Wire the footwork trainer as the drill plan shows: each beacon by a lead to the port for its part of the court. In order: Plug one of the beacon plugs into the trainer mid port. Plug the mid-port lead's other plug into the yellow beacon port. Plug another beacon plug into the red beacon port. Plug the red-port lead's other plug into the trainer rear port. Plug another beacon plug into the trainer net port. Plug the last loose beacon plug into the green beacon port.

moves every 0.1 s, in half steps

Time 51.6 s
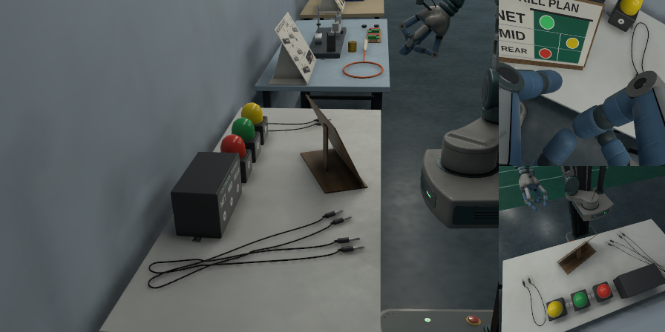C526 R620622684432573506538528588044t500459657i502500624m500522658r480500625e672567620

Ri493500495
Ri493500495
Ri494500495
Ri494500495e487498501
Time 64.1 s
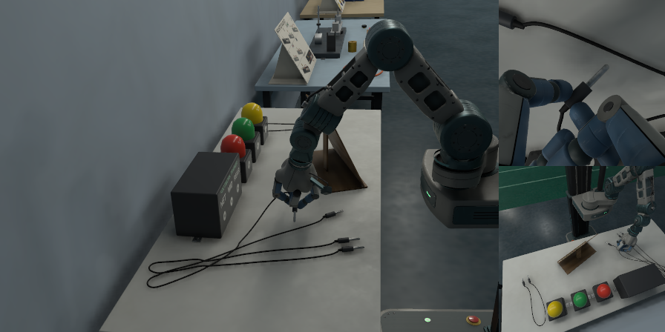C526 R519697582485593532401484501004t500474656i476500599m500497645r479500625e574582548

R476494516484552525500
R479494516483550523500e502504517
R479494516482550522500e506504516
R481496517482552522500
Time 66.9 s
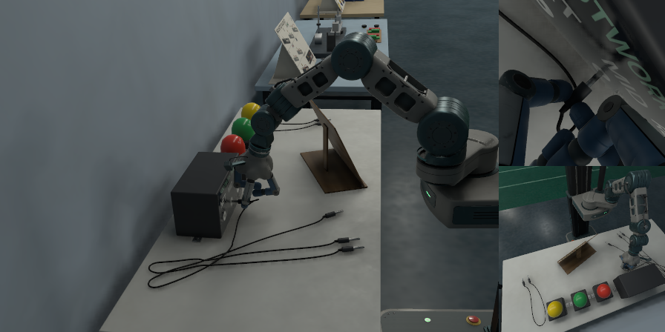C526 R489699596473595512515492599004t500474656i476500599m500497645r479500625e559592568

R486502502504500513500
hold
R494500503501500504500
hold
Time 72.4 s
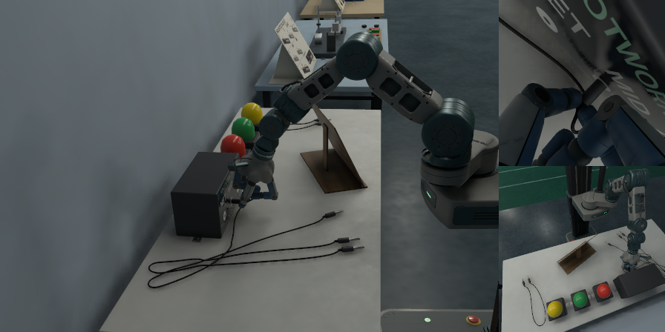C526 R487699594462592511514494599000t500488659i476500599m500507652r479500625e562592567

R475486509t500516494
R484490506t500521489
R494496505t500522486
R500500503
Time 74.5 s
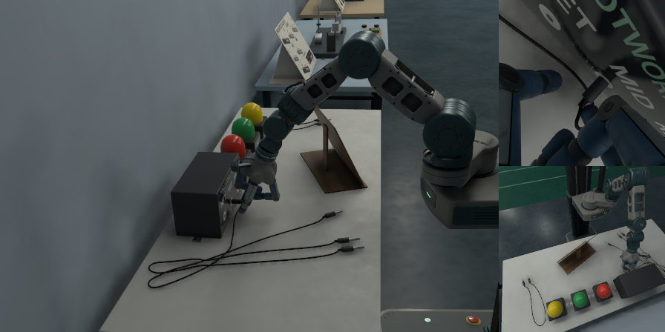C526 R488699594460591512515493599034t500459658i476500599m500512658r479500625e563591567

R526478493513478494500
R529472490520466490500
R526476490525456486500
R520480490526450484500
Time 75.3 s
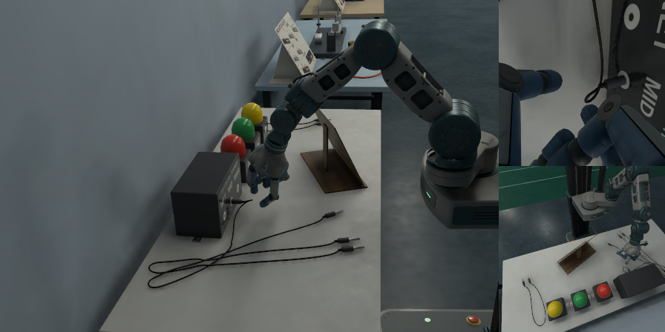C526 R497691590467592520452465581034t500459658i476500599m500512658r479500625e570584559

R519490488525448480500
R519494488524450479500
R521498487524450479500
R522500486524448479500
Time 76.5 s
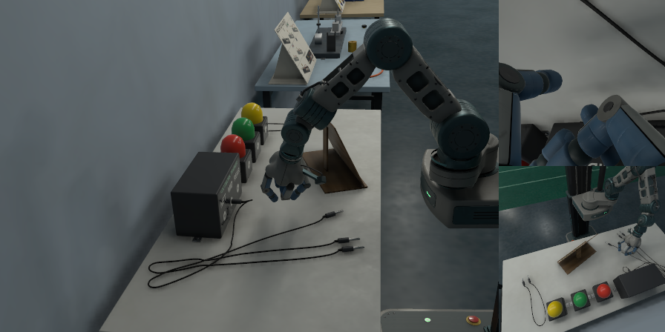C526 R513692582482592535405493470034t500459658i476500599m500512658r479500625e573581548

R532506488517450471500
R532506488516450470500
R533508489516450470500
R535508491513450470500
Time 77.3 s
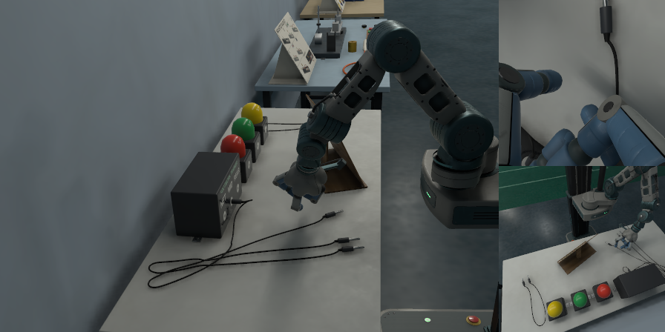C526 R528695578493589545458538418034t500459658i476500599m500512658r479500625e575581541

R540504494509452465500
R539504495509452465500
R537504496509452465500
R538504498508452464500
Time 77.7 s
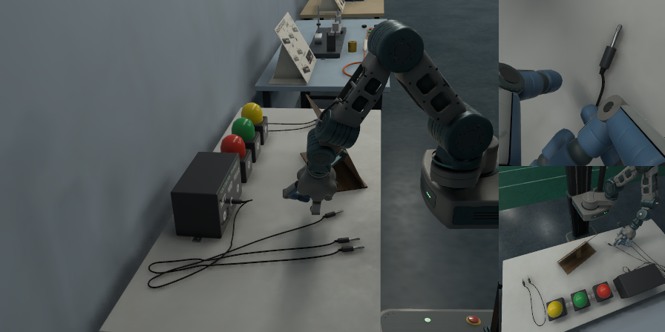C526 R536695577498587549500549413034t500459658i476500599m500512658r479500625e575580539

R538504498506452462500
R536508498505454463500
R531514499505456466500
R521524503503464470500e485518489
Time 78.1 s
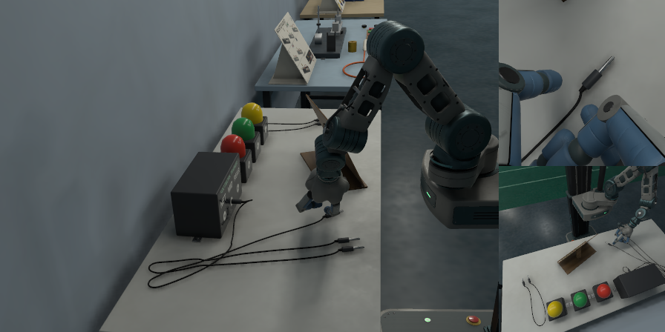C526 R544697576503585553542547422034t500459658i476500599m500512658r479500625e574580537

R513528502501474477500
R506520500501486489500
hold
hold
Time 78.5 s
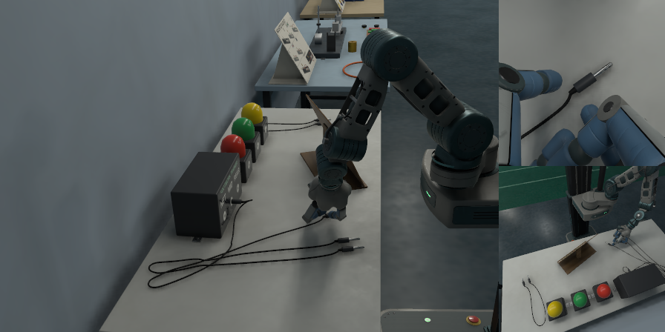C526 R546701577505584554556542429034t500459658i476500599m500512658r479500625e571583536

hold
Rm500487493
hold
Rm500489493
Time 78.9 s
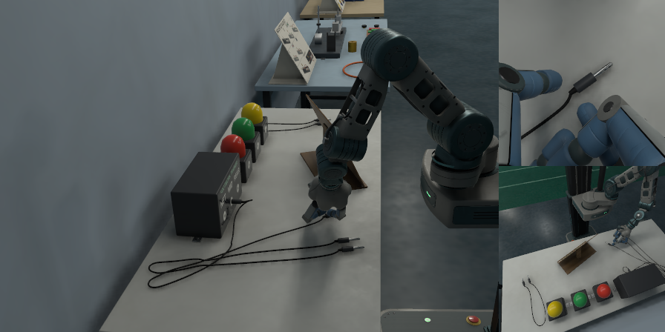C526 R546701577505584554556542429025t500459658i476500599m500503654r479500625e571583536

Rm500493495
Rm500496496
Rm500496496
Rm500497496
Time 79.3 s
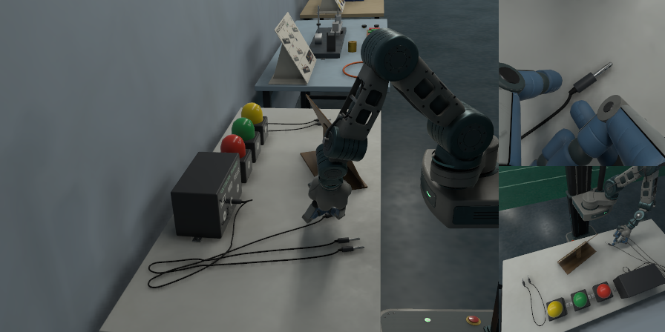C526 R545701577505584554556542429019t500459658i476500599m500497648r479500625e571583536

Rm500497496
Rm500497496
hold
hold
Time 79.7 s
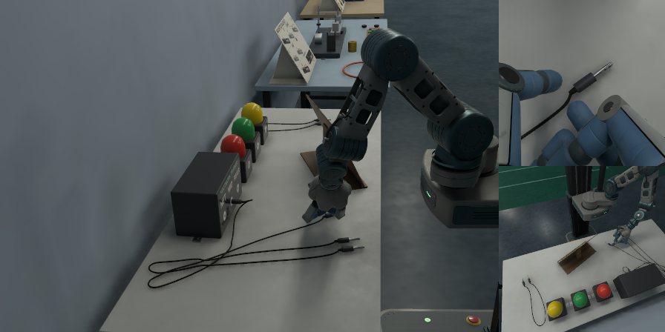C526 R545701577505584554556542429015t500459658i476500599m500493644r479500625e571583536

R508516509501504499500
R515532516501510499500
R515540516500510500500
R511540512500508500500
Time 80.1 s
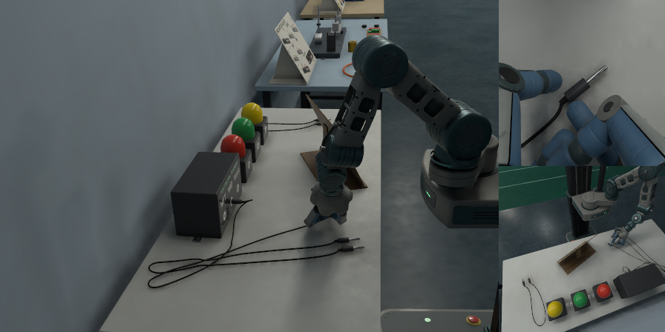C526 R548708579509584554552543426015t500459658i476500599m500493643r479500625e567587537

R508532506
R501522501
R500510500
hold
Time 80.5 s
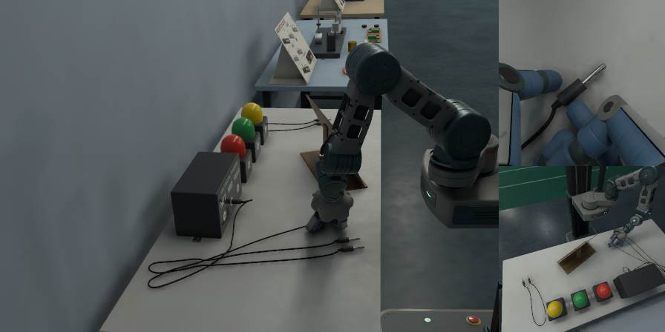C526 R549712580509583554551543425014t500459658i476500599m500493643r479500625e563591537

hold
Rt500511500
Rt500514500
hold
Rt500514498
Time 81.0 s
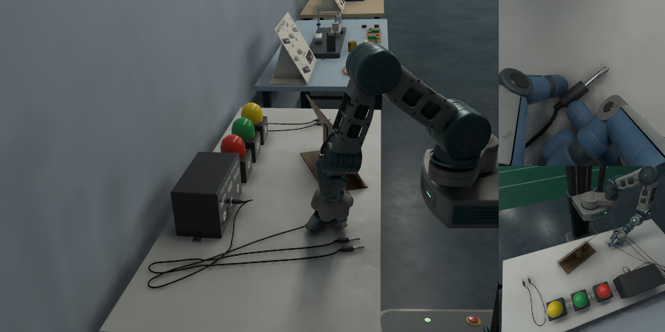C526 R549711580509583555551543426007t500467659i476500599m500493643r479500625e563591537

Rt500518496
Rt500519495
Rt500521492
Rt500522490m500496497
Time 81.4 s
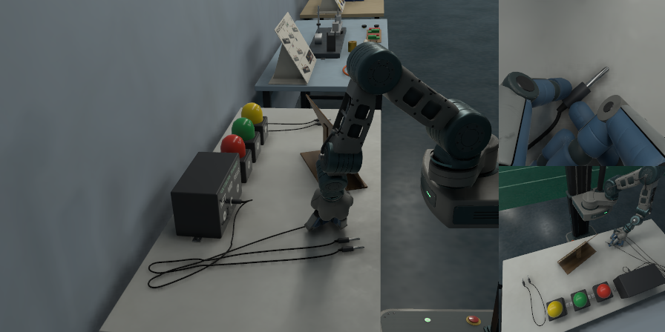C526 R548711580509583555551544426005t500473659i476500599m500496645r479500625e564590537

Rm500493494
Rt500519490m500490492
Rt500517490
Rt500516491
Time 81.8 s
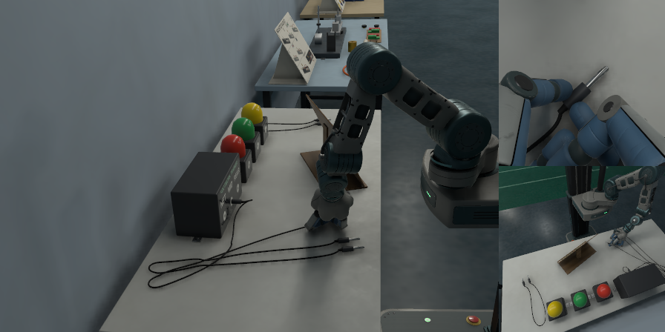C526 R548711580509583555551544426004t500473657i476500599m500496645r479500625e564591537

R502504496t500517491
R502488496
R501470499t500518492
R501456501
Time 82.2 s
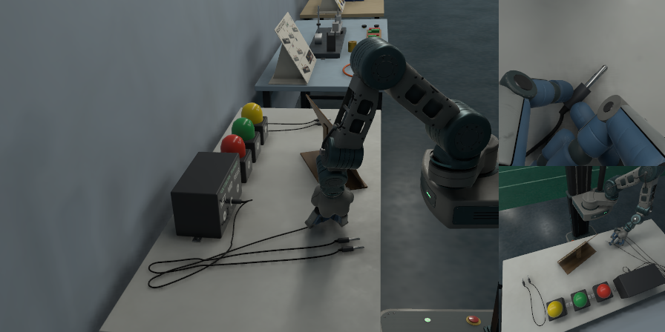C526 R549707580509583554551543426004t500475656i476500599m500498646r479500625e566588537

R501458501
R500474500500500500500
hold
hold
hold
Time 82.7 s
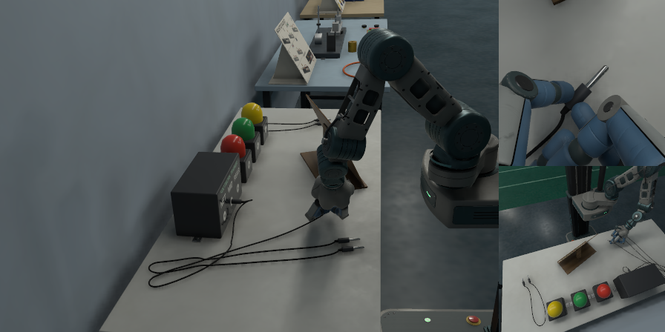C526 R549702580509584554551543425004t500476656i476500599m500499647r479500625e570584538

R494474505501506504500
R486452515501514510500
R468452539500528521500
R450462564500540530500
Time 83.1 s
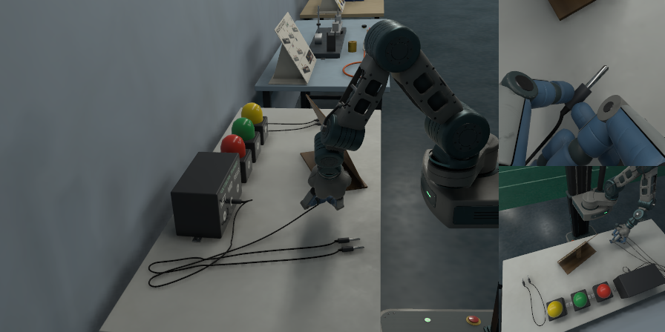C526 R545695583508584554539547421004t500476656i476500599m500499647r479500625e573579541

R439468576499548535500
R437468580499548538500
R437468580499548538500
R437468580499550535500
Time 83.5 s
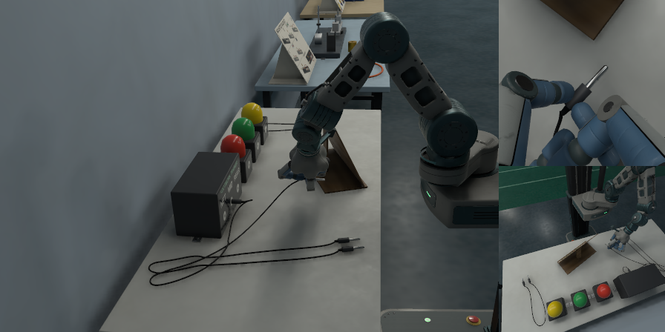C526 R532688600504586551496551414004t500476656i476500599m500499647r479500625e571578552

R437468583498550534500e486508545
R439466584497550535500
R439464584498550537500
R439466584497550535500
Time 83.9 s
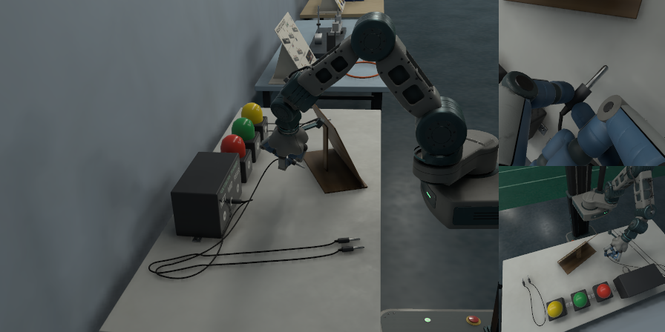C526 R519681617500587549453543423004t500476656i476500599m500499647r479500625e567580562

R439466584494550535500
R440464586494550535500
R447468588495550534500
R457472590495550534500
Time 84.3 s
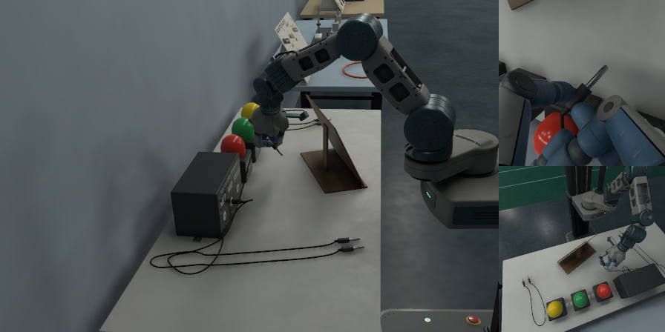C526 R507674636496589546419524446004t500476656i476500599m500499647r479500625e562582574

R471478593492550534500
R482484597492550534500
R496492600491550532500
R508498602491552532500
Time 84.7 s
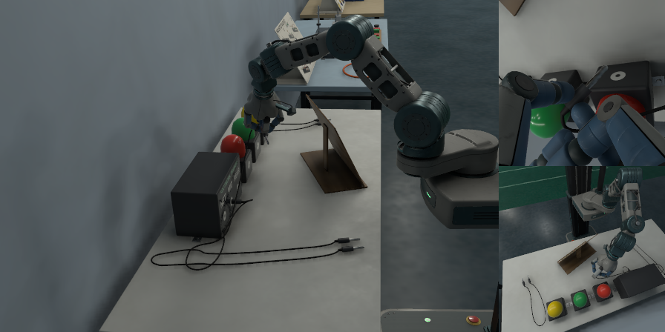C526 R502671656492590543402501480004t500476656i476500599m500499647r479500625e559586587

R520502606491552532500e509516564
R527508605490552531500e512520564
R530510605488552532500
R531510607488552532500
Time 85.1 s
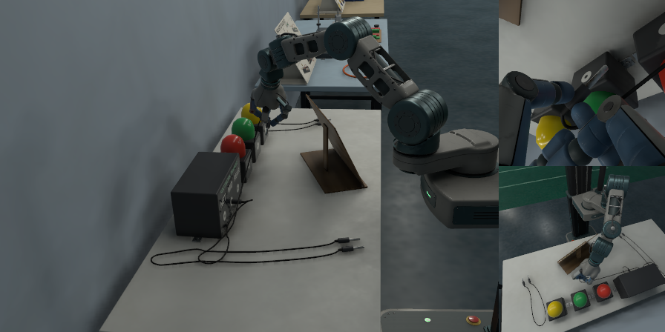C526 R507672678488591540404479520004t500476656i476500599m500499647r479500625e561590602

R534510607488552529500
R534510604487552528500
R532510605486552529500
R535512605486552529500
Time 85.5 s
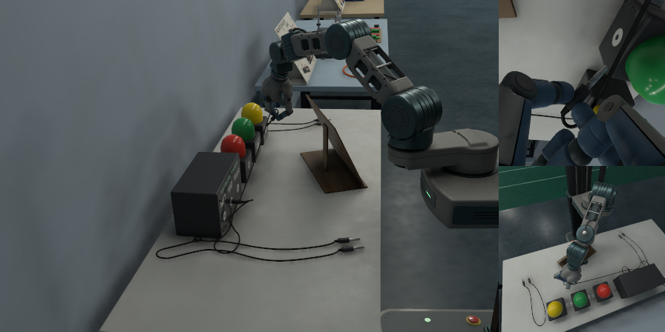C526 R514674700484592536425465557004t500476656i476500599m500499647r479500625e564595619

R537514604486552529500
R535514603484552527500
R534514601484552527500
R536518597484552527500
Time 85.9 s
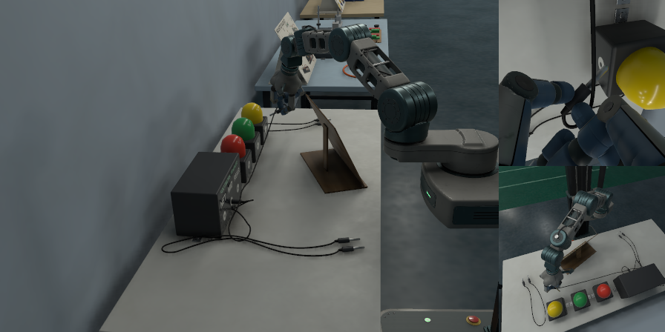C526 R521677722480592533461461584004t500476656i476500599m500499647r479500625e569602638

R534528583483552526500e531550577
R528540561484552525500
R513566515485548522500
R500582473486540520500
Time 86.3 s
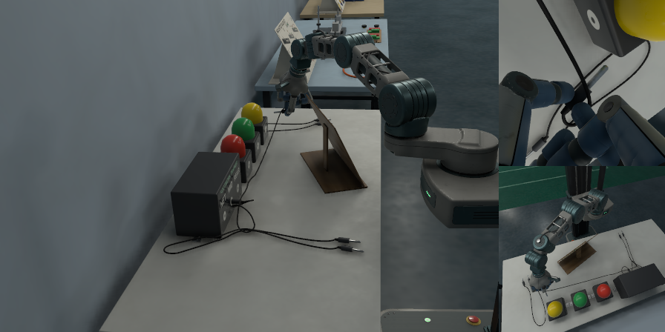C526 R527686734476592530502469595004t500476656i476500599m500499647r479500625e573611651

R494574452491526514500
R494552454495516507500
R497528473
R499510490
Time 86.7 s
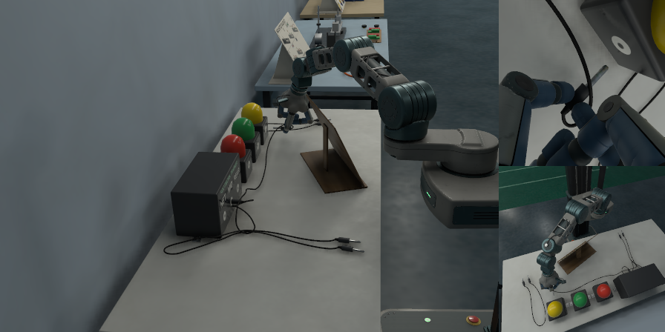C526 R526698726474592529517474595004t500476656i476500599m500499647r479500625e572612646

R500502500500500500500
hold
hold
hold
R497498500
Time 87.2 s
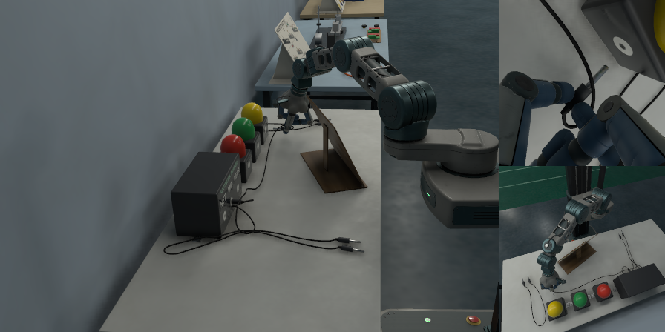C526 R526698726474592529517474595004t500476656i476500599m500499647r479500625e572612646

R484498501497500497500
R471498504496500493500
R467500505498500491500
R470500505497500494500
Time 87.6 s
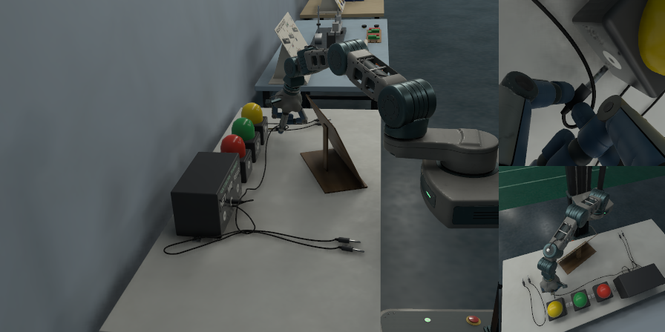C526 R520698726478594527516476596004t500476656i476500599m500499647r479500625e569615648

R476500503
R483498505
R483498502501500501500
R484500501
